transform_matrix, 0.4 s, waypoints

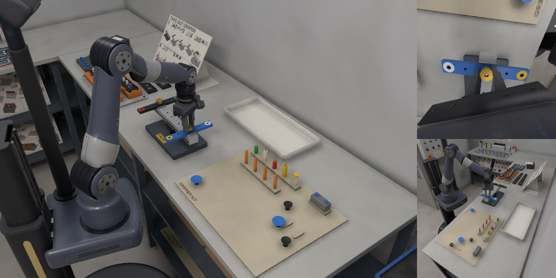R 421 246 129, 0 0 -100, -79 -62 0, 27. Camera 144 -960 972, 23 77 -59, 95 -30 -3
matrix: 0.618 -0.786 0.004 0.421 -0.786 -0.618 0.000 0.246 0.002 -0.004 -1.000 0.129; gripper: 0.027

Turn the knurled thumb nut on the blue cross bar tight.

matrix: -0.169 -0.986 0.005 0.420 -0.986 0.169 0.007 0.246 -0.008 -0.003 -1.000 0.128; gripper: 0.000
